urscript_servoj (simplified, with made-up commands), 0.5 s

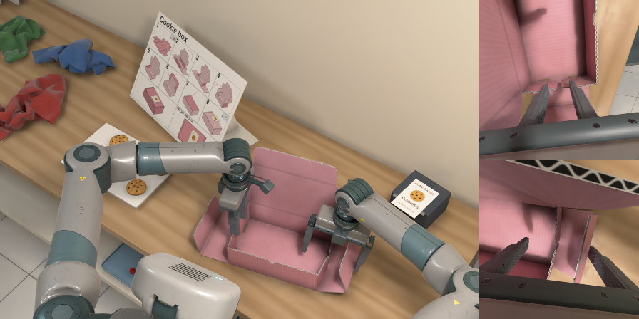R joints 75 33 -84 94 -99 82 -119, 633 -133 56, 1 13 -99, -2 -99 -13, 128. L joints 84 28 -93 92 84 -84 -26, 640 120 81, 1 0 -100, -100 0 -1, 44. Torso joints 767. Base. Camera -402 -285 1581, 62 24 -75, 34 -94 -2
right: servoj([1.3104, 0.5700, -1.4662, 1.6369, -1.7328, 1.4276, -2.0701])
right: rq_move(0)
left: servoj([1.4610, 0.4842, -1.6223, 1.6010, 1.4637, -1.4657, -0.4505])
left: rq_move(167)
set_torso([0.767])
set_base([0.000, 0.000, 0.0000])

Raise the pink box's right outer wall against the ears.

right: servoj([1.2045, 0.7247, -1.3084, 1.8307, -1.7198, 1.0760, -2.0363])
right: rq_move(1)
left: servoj([1.4471, 0.4820, -1.6277, 1.5884, 1.4610, -1.4542, -0.4613])
left: rq_move(165)
set_torso([0.766])
set_base([0.000, 0.000, 0.0002])
